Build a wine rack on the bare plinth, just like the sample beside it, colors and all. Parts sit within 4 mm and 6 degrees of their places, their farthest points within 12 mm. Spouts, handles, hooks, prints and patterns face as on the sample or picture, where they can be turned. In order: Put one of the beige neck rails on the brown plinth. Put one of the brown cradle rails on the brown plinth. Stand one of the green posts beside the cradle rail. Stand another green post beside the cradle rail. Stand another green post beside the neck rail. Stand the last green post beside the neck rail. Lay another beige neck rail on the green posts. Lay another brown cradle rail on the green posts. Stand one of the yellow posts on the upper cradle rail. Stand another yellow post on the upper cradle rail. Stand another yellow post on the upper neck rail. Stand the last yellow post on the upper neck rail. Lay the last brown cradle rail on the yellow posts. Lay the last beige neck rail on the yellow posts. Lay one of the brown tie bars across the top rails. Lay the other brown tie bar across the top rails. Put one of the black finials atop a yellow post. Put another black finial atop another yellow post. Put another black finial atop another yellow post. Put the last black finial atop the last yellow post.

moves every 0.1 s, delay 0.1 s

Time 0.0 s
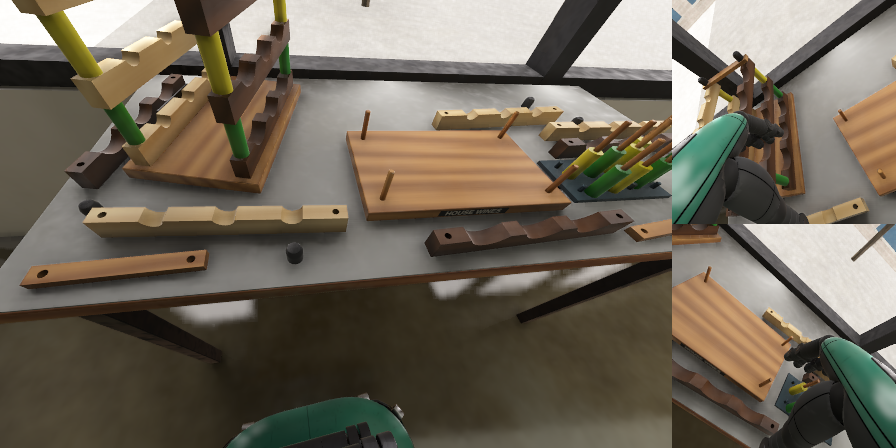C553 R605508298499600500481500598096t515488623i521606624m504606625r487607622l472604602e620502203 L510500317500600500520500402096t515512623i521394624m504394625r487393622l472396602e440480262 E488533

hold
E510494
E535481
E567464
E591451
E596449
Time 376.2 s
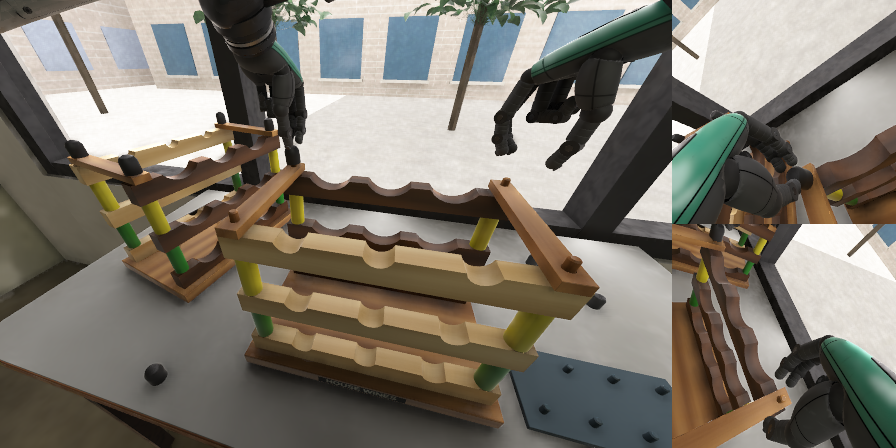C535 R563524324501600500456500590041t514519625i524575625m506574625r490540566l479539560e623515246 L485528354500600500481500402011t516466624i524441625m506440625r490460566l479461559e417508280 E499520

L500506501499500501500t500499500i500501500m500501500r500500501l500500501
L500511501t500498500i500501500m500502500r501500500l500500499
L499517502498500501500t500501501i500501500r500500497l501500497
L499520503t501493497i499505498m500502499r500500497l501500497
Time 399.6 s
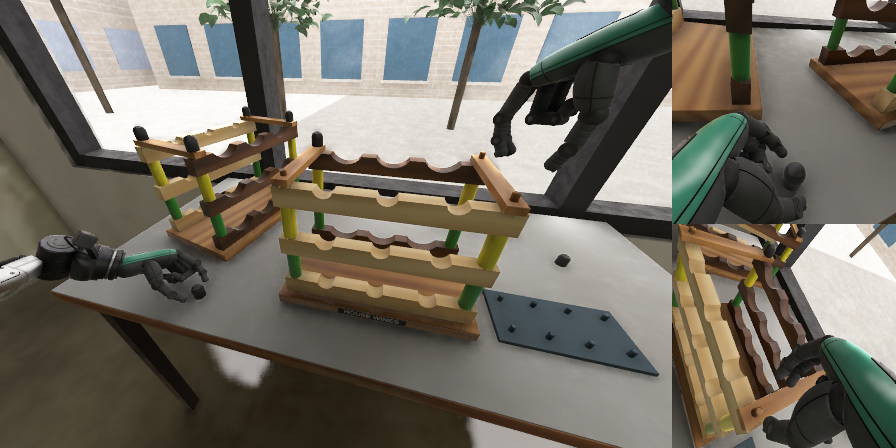C534 R563524324501600500455500590041t514519625i524575625m506574625r490540566l479539560e623516247 L423605343565571474464498407029t515483624i515423625m507457574r490460566l479461560e382551252 E499520

L482469506
L487467504
L494466502e498487500
L498472500
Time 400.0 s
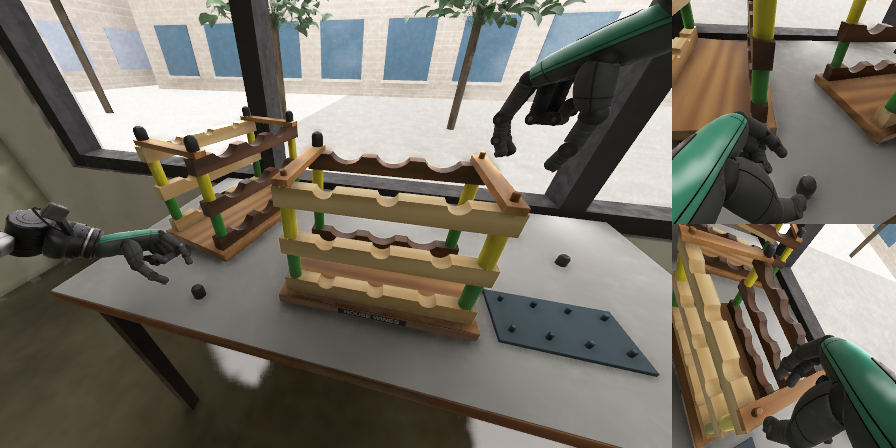C534 R563524324501600500455500590041t514519625i524575625m506574625r490540566l479539560e623516247 L416593345565571474464499407029t515483624i515423625m507457574r490460566l479461560e382548253 E499520

L500480499
L500489499
hold
hold
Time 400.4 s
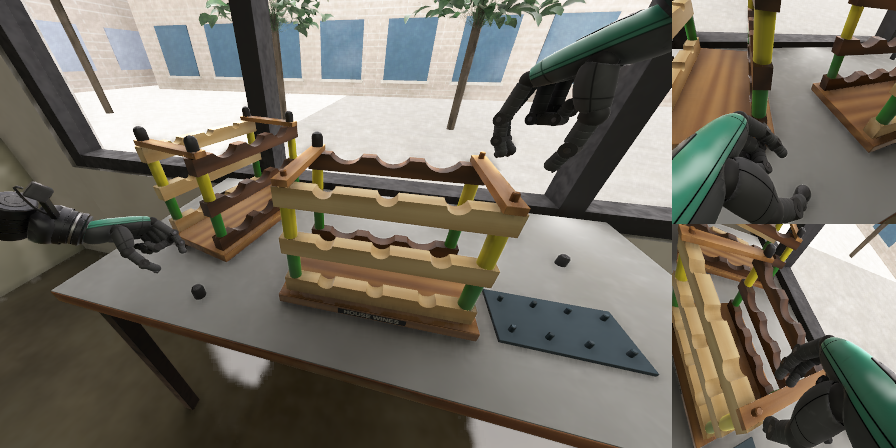C534 R563524324501600500455500590041t514519625i524575625m506574625r490540566l479539560e623516247 L416586345565571474464498407029t515483624i515423625m507457574r490460566l479461560e382545253 E499520

hold
Li500499500
Lt500503501i500495501m499500505
Lt500512502i503488502m499498521
Lt500521501i505479501m498478542
Lt500523498i506481499m500445544
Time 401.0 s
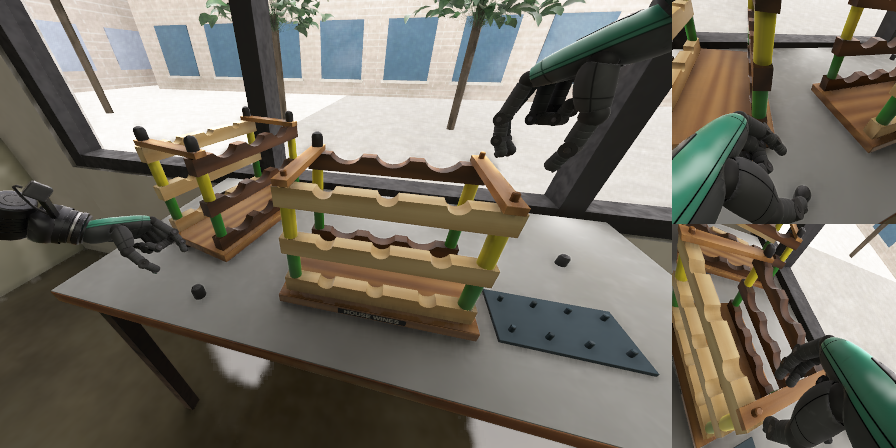C534 R563524324501600500455500590041t514519625i524575625m506574625r490540566l479539560e623516247 L416586345565571474464498407036t515488625i516417626m506457582r490460566l479461560e382545253 E499520

Lt500516497i506485497m501447527
Lm502464508
Lm501483499
hold
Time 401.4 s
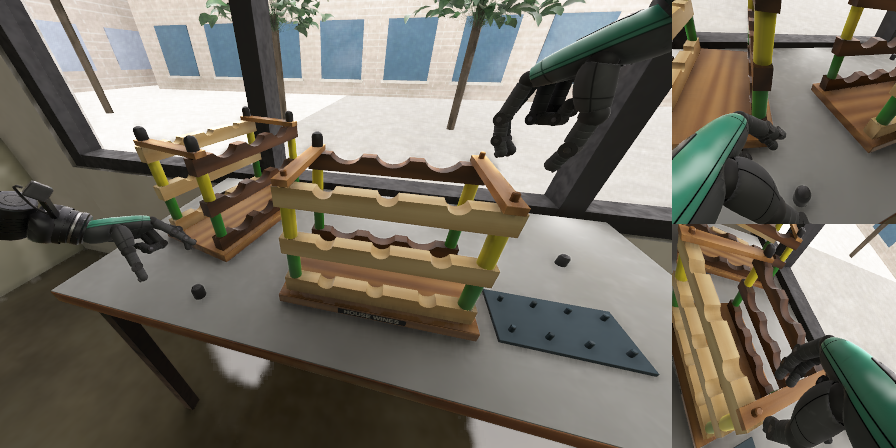C534 R563524324501600500455500590041t514519625i524575625m506574625r490540566l479539560e623516247 L416586345565571474464498407096t515511623i523398625m506402626r490460566l479461560e382545253 E499520

Lt500498500i500502500m500502499
L502500499501500503500t500492501i500508500m500511500
L504502498502500506500t500487501i500510500m500513500
L509505497504499511500t500485501i500507499m500513500
